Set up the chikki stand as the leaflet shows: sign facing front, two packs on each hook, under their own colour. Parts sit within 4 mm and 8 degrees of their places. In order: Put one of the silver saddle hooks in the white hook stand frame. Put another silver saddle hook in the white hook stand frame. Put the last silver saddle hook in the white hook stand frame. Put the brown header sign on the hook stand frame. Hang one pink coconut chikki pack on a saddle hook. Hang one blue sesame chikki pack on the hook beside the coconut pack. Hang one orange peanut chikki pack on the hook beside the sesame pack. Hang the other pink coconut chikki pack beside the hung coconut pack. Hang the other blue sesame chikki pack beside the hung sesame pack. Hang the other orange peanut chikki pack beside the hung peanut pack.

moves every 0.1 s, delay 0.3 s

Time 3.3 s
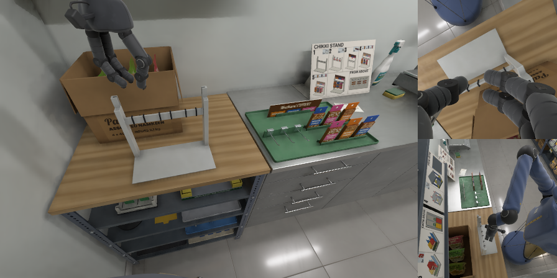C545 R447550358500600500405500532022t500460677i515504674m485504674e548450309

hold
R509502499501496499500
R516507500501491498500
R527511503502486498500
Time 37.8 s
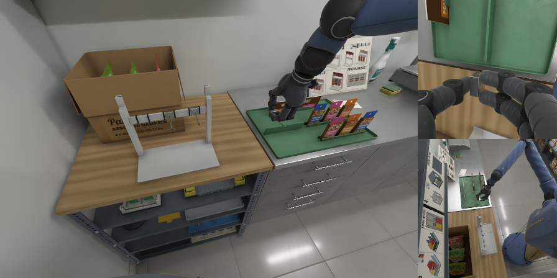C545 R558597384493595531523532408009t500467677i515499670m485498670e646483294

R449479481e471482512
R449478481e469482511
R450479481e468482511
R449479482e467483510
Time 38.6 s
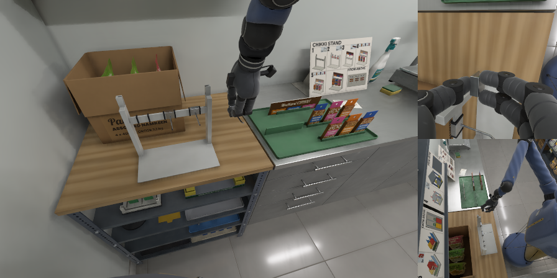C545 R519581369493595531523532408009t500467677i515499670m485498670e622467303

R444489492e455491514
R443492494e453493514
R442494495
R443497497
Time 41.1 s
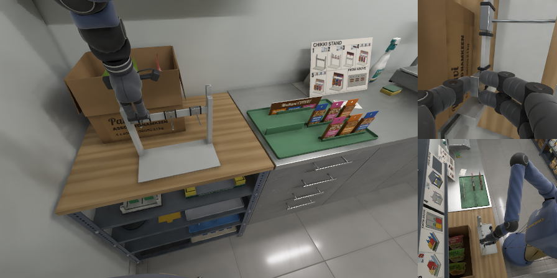C545 R445583365492595531523532408009t500467677i515499670m485498670e552463322

R499499499
R499503499499501500500
R500508499
R500509499
R500508498
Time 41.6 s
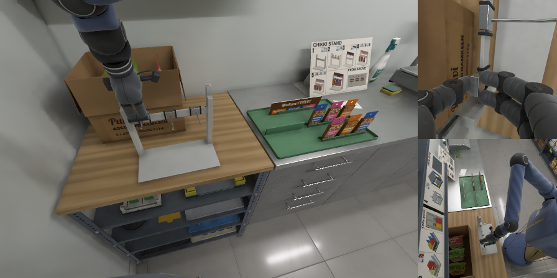C545 R445583365492595531523532408009t500467677i515499670m485498670e552464323

hold
hold
hold
R499500499
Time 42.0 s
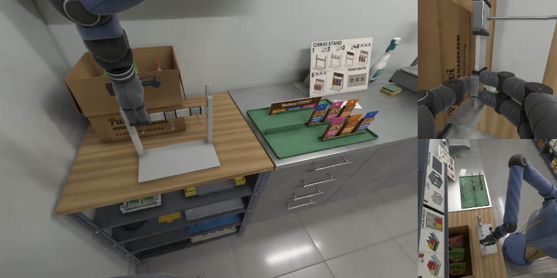C545 R445587365493595530522531408009t500467677i515498670m485498670e551466324

Rt500496500i500503502m500503502
Ri500504502m500504502
R500499499t500496500i500504502m500504502
Rt500496500i500503502m500503502
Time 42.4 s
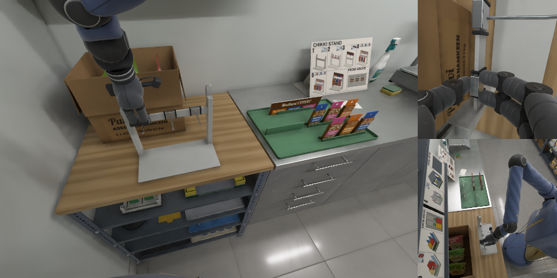C545 R445587365493595530522531408010t500466677i515498670m485498670e551466324

hold
Rt500497499
Ri500501501m500501501
Rm500501501
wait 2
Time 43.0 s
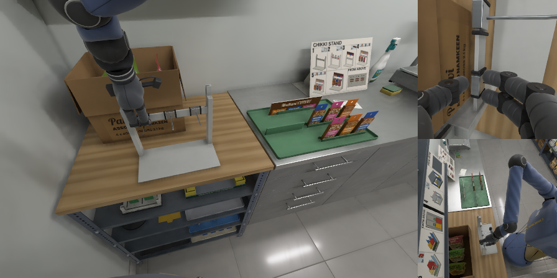C545 R445587365493595530522531408022t500460676i515503674m485503674e551466324

R500486499
R504473500e507486489
R517468503
R530470506
R541474510
R546478511
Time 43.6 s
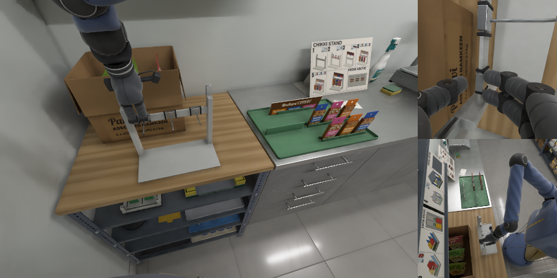C545 R446580365493595531522531408022t500460676i515503674m485503674e555461320

R549482511e545494488
R550483511499500499500e545495486
R550485511e544497486
R550486513e544500487
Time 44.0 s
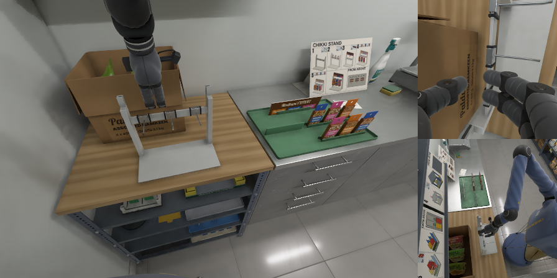C545 R464570370492595531522532408022t500460676i515503674m485503674e574457315

R551489515e543502487
R552492516e541504487
R550495517e539505488
R550498518e537507490
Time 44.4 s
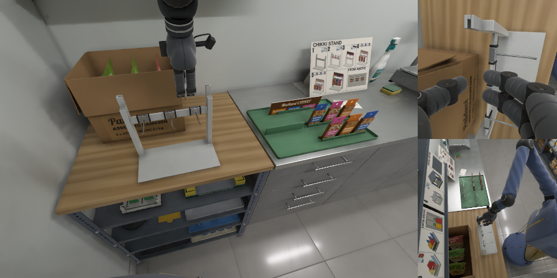C545 R486564375492595530523531408022t500460676i515503674m485503674e593456309

R549502519e535510491
R549505521500501500500e533512492
R548508522
R546511523
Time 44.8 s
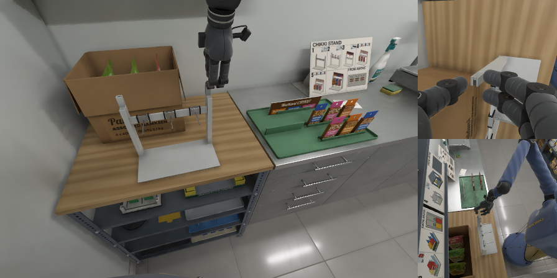C545 R509563383492595530523531408022t500460676i515503674m485503674e609459303

R546516524500500499500
R544517525
R544518525500501499500e520516500
R544518524
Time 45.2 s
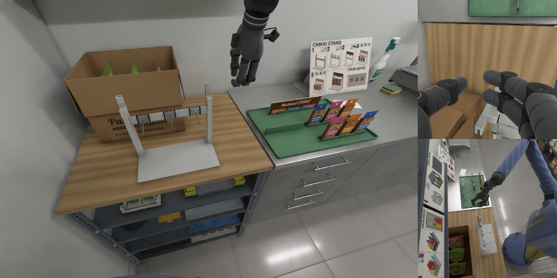C545 R527566391492595529522530407022t500460676i515503674m485503674e619464301

R543517524
R544518525
R544518524
R544518524e514517502
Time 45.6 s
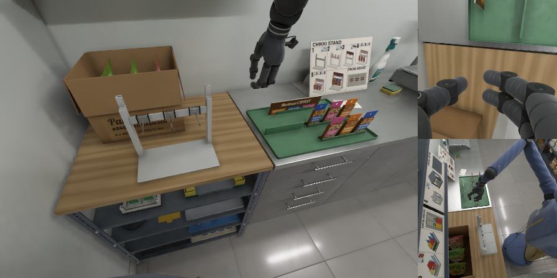C545 R549576403493596529522530407022t500460676i515503674m485503674e630473301

R544517525e511515503
R544517525
R544518524
R544518524
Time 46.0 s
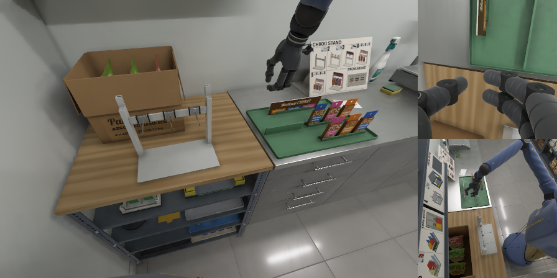C545 R569584414493596528522529407022t500460676i515503674m485503674e636479301

R544518524500500499500
R542518524
R540520523e503518510
R539522521e503519510
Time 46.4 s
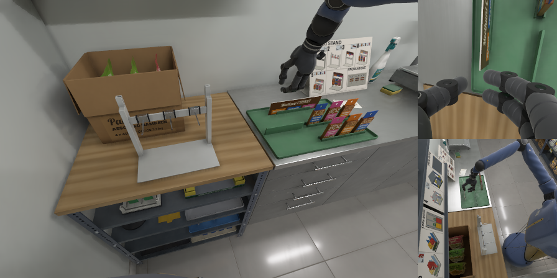C545 R586591424493596528522529407022t500460676i515503674m485503674e640485303

R535523519e503521510
R529524516e506529512
R518522510e509532510
R508519504
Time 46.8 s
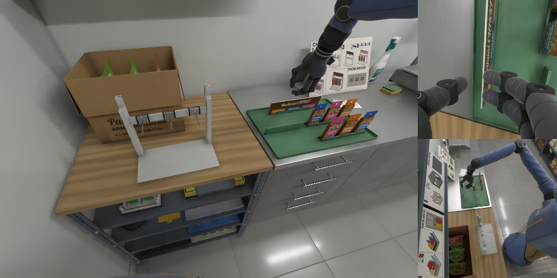C545 R606602435493596528522528407022t500460676i515503674m485503674e642495307

R501510500
hold
hold
hold
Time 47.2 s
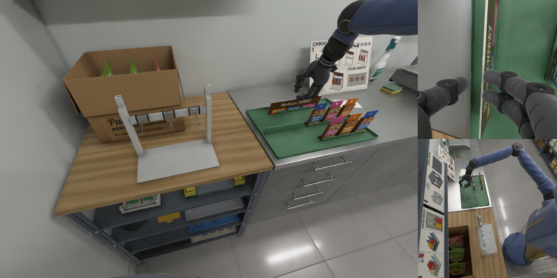C545 R613611438493596528522529407022t500460676i515503674m485503674e644503309

R499499500t500509500i500505503m500505503
Rt500508501
Rt500509500
Rt500508500
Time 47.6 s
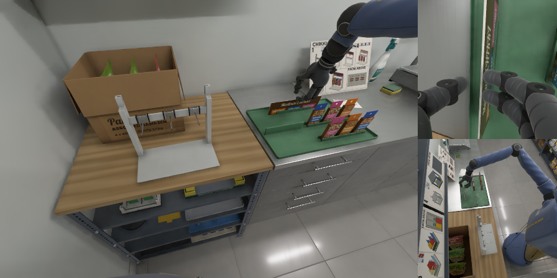C545 R614611438493596528522529407022t500460676i515503674m485503674e644503309

hold
hold
hold
hold
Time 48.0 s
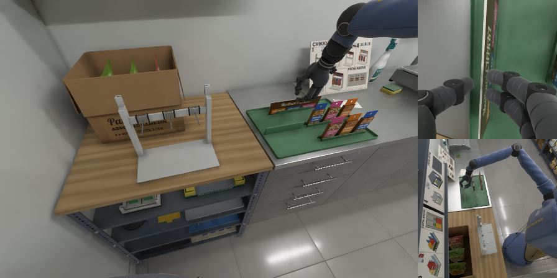C545 R614611439493596528522529407015t500471677i515508677m485508677e644503309

hold
R496505502
R494512504
R494515503
R497513501
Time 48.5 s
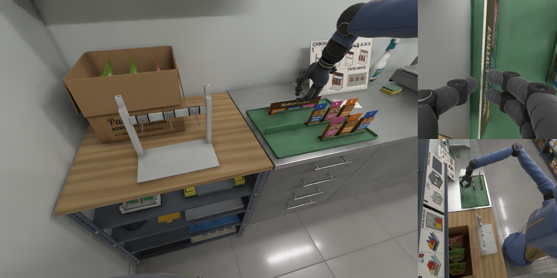C545 R613612439493596528522529407012t500474677i515508677m485508677e644503310

R498511499
R499510499
R499505499
hold
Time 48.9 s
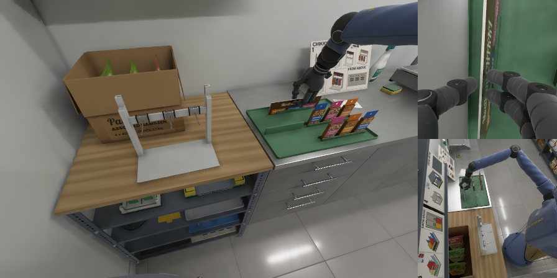C545 R612619440493596528522529407012t500474677i515508677m485508677e644507312

R498498500
hold
hold
hold
Rt500507500i500493496m500493496
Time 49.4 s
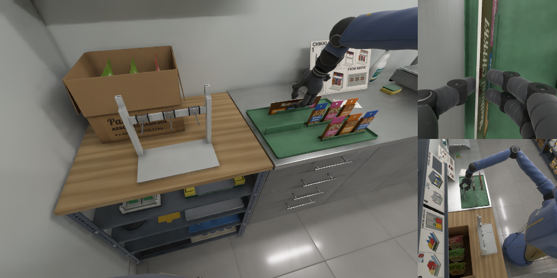C545 R612621440493596528522529407012t500474677i515508677m485508677e644508312

hold
Rt500507500
Rt500507500i500495497m500495497
Rt500507500i500494496m500494496
Rt500508500i500493496m500492496
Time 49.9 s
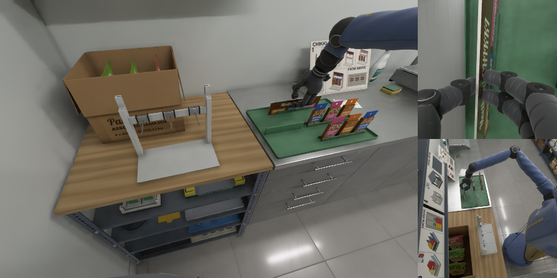C545 R612621440493596528522529407002t500479677i515503674m485503674e644508312

Rt500510498i500491495m500491495
Rt500513496i500490495m500490495
Rt500514494
hold
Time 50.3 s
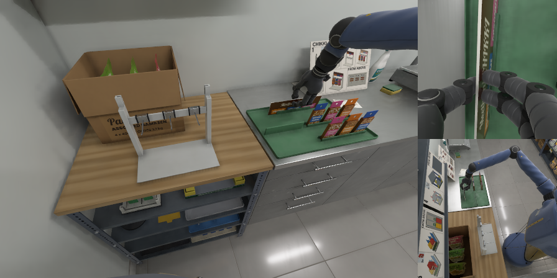C545 R612621440493596528522529407000t500480679i515502672m485501672e644508312

hold
R499488499
R499478499
R499470499
R499469499500500500500
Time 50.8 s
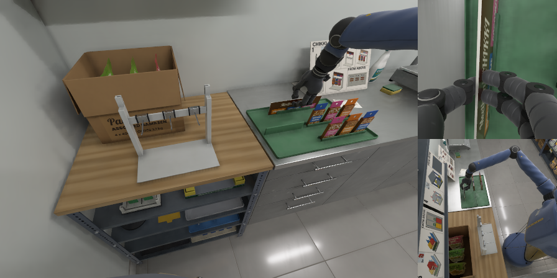C545 R612620440493596528522529407000t500481678i515501672m485501672e644508312

R498473500
R498481500
R499491499
R499496499
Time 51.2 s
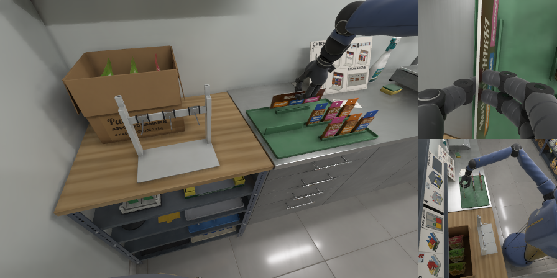C545 R612607440493596529522530407000t500481678i515501672m485501672e643502310

hold
hold
hold
hold
R498498499
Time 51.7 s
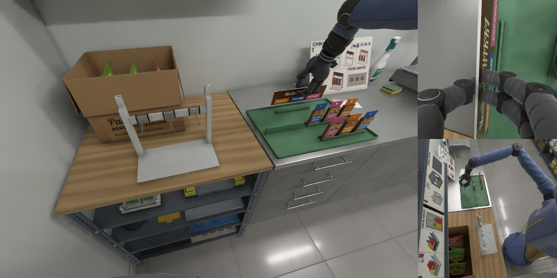C545 R612605440493596528522529407000t500481678i515501672m485501672e643501310

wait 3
R488492494
R476486489e497492498
R464480484e495487497
R456477481e494486497
R453475480e493486498
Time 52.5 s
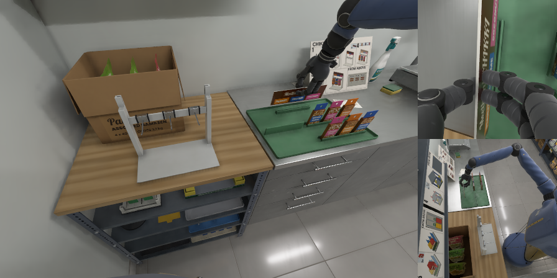C545 R609604439493596528522529407000t500481678i515501672m485501672e642498309

R453474480e491485499
R453475480e490486499
R452475480e489486500
R452475479e488486500
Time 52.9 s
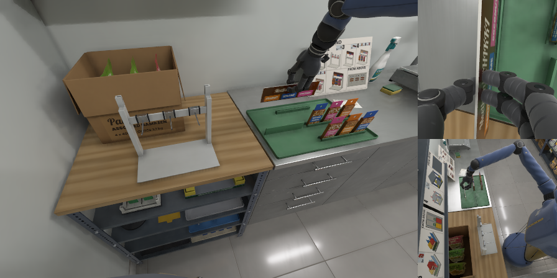C545 R591595431494595529522530407000t500481678i515501672m485501672e640491307

R452473479500499501500e486484500
R452474479
R453474479
R452475479
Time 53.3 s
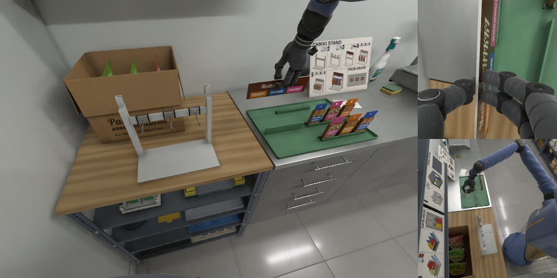C545 R571584423493595529522530407000t500481678i515501672m485501672e634483306

R452475480
R452474480
R453474479e477482502
R453474479500500500500
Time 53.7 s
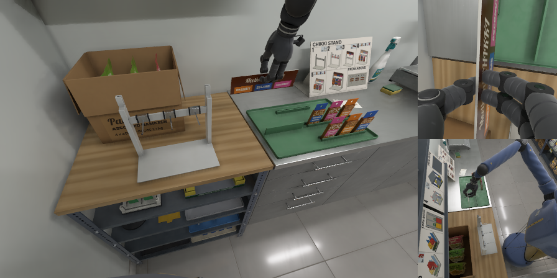C545 R551574414493595530522531407000t500481678i515501672m485501672e627476307

R453473479
R453474479
R452474478
R452476478
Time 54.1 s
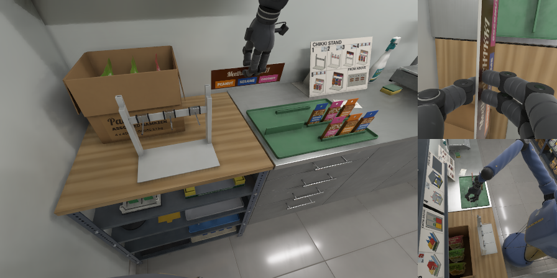C545 R532563406493595530522531408000t500481678i515501672m485501672e617468307

R451479478e471484501
R450482477
R450485476
R450490475
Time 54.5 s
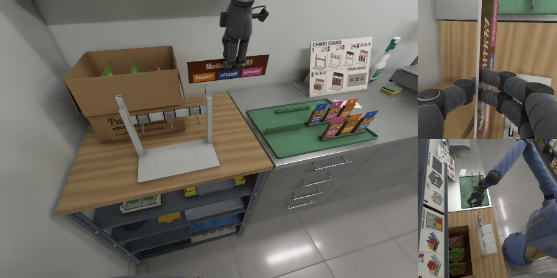C545 R512553397493595530522531407000t500481678i515501672m485501672e605461307

R449494475
R449497476
R451499477e467494505
R454501479
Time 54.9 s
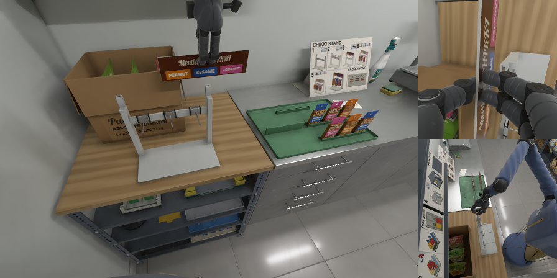C545 R491548387493595530522531407000t500481678i515501672m485501672e591456309

R459504482501499500500
R469507489
R480509496
R490506499
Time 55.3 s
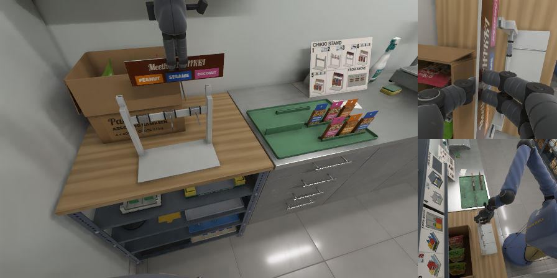C545 R472548378493595530522531408000t500481678i515501672m485501672e577454311

hold
hold
hold
hold
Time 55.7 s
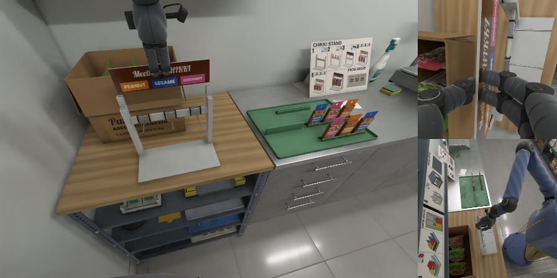C545 R464552376493595530523531408000t500481678i515501672m485501672e572455313

hold
R499499500
R499500500
hold
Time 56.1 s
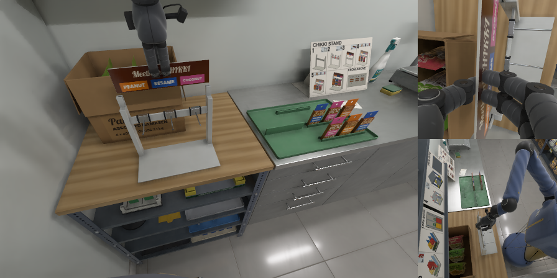C545 R464552376492595530523531408000t500481678i515501672m485501672e573455313

hold
hold
R498502499500501500500
R497506500
hold
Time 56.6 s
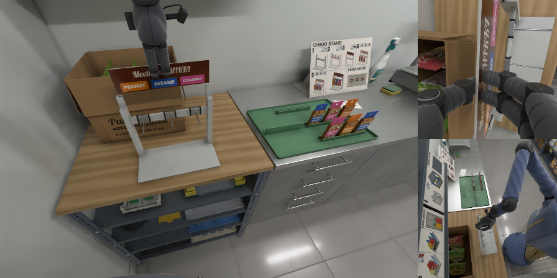C545 R464552376492595530523531408000t500481678i515501672m485501672e573455313

hold
R499499499
R499499498
hold
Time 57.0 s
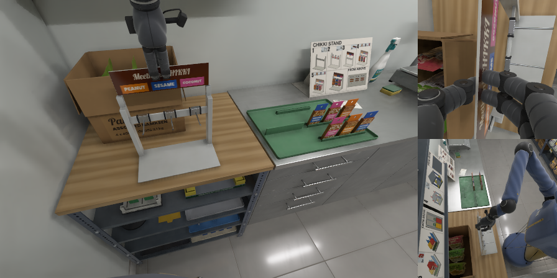C545 R464554377493595530522531408000t500481678i515501672m485501672e572456314

hold
R499501499
R499504499
R499505499
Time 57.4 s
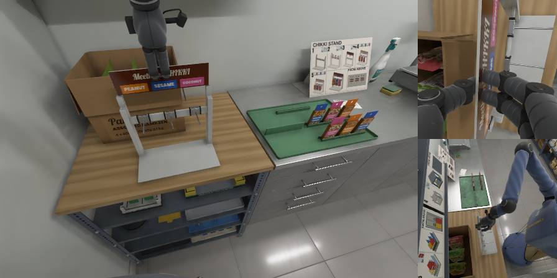C545 R464554376493595530522531408000t500481678i515501672m485501672e572456314

R499504499
R499502498
hold
hold
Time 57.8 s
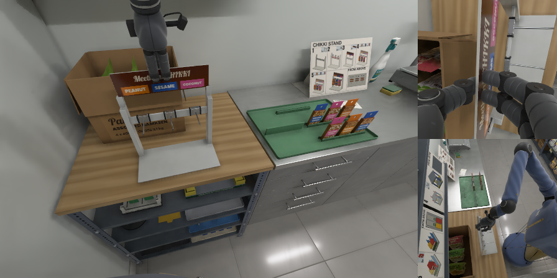C545 R464556377493595530522531408000t500481678i515501672m485501672e572457315

hold
R499504499
R499509499
R499511500
R499511500
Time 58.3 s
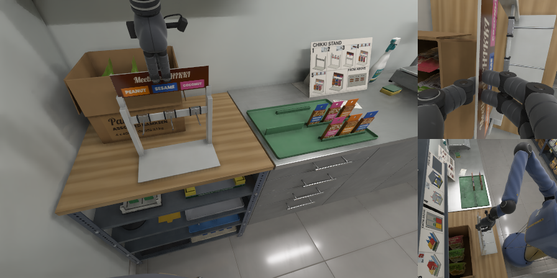C545 R464557376493595530522531408000t500481678i515501672m485501672e572457316

R499510499
R499508498
R498504499
R498501499
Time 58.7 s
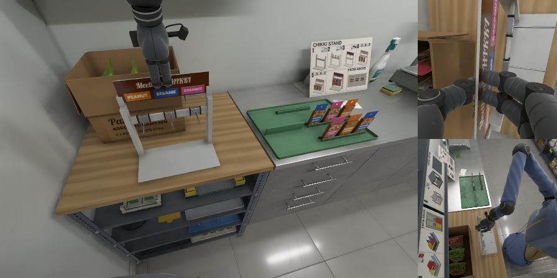C545 R464561377493595530522531408000t500481678i515501672m485501672e572459317

hold
hold
Rt500492500i500507504m500507504
Rt500494499i500510505m500510505
Rt500494499
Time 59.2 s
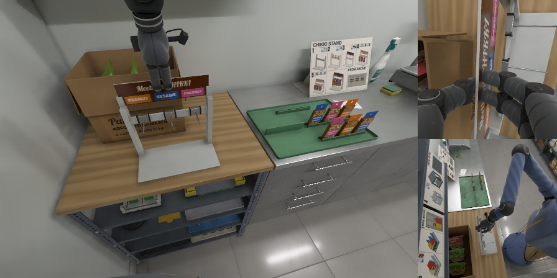C545 R464563376493595530522531408000t500481678i515501672m485501672e572461319

Rt500498499i500507503m500507503
Rt500503499i500503502m500503502
Rt500505499i500500501m500500501
hold
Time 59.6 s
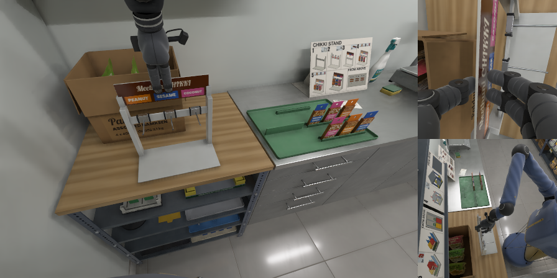C545 R464563376493595530522531408014t500474677i515510677m485511677e572461319

Rt500503500
hold
hold
Rt500502500
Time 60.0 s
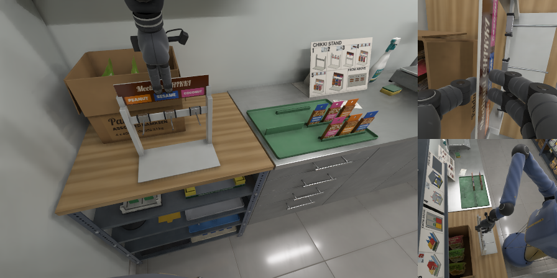C545 R464563376493595530522531408010t500479677i515511678m485511678e572461319

hold
R499498499t500502499
R499491500t500502499e499495495
R500482501
R506471500
R515467499t500499500
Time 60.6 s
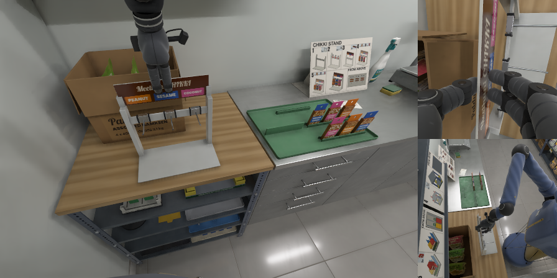C545 R464563376493595530522531408008t500480677i515511678m485511678e572460318

R531472499
R544481500
R552492500
R554500501e547503487
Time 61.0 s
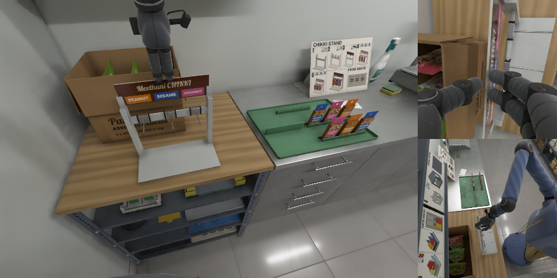C545 R467553377493595530522531408007t500481676i515511678m485511678e575456313

R553505502e546505487
R551508502e545509488
R551512503500500499500
R551513503
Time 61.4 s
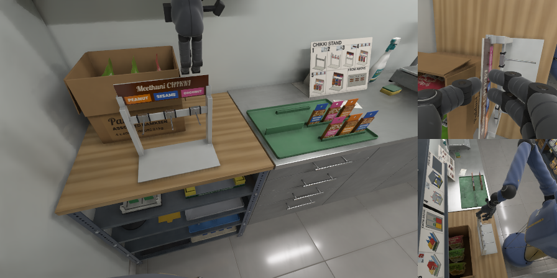C545 R491549377492595531522532408008t500480676i515511678m485511678e599455305

R552514503
R551515503e542515486
R551515504e540515485
R550514503e539517484
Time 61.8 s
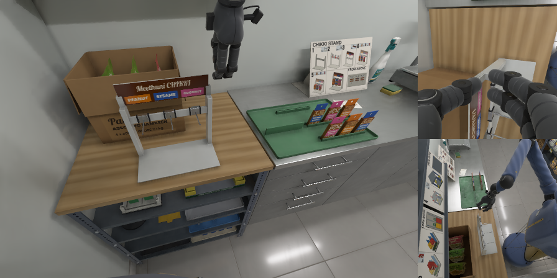C545 R514554379492595531522532408008t500480676i515511678m485511678e618461300

R551515503e539518483
R550515503e538518482
R551515503e537519482
R551515503e535520481
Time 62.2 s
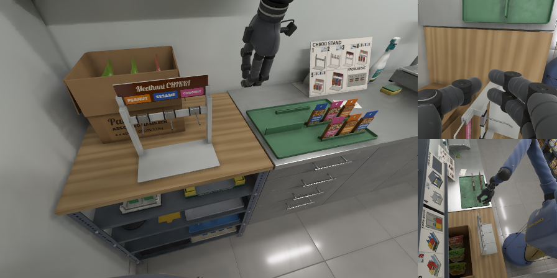C545 R536561381492595531522532408008t500480676i515511678m485511678e634468293

R550515503e533520480
R550515503e532521480
R550515503e531521479
R551515503e529521479
